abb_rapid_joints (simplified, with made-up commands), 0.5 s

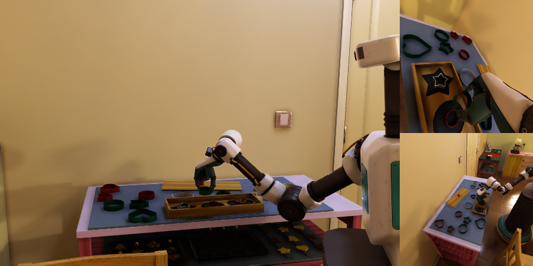R joints 46 23 90 8 -96 18, 598 -415 90, 1 0 -100, 91 -41 1, 28, tips 15 15 124, 15 74 125, 6 44 67, -10 42 59, -22 41 53. Torso joints 270. Base. Camera 254 963 532, 25 -95 -16, -97 -26 0
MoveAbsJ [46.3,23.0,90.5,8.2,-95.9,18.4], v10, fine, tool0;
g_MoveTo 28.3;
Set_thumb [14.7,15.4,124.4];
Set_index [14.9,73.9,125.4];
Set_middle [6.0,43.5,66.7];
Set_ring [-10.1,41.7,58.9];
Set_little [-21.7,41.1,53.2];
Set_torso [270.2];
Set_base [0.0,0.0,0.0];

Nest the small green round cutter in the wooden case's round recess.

MoveAbsJ [38.3,22.7,98.3,3.6,-98.6,28.0], v100, fine, tool0;
g_MoveTo 13.7;
Set_thumb [15.2,21.5,124.0];
Set_index [15.5,68.1,124.5];
Set_middle [6.0,43.5,66.6];
Set_ring [-10.5,41.1,59.7];
Set_little [-21.4,41.1,53.1];
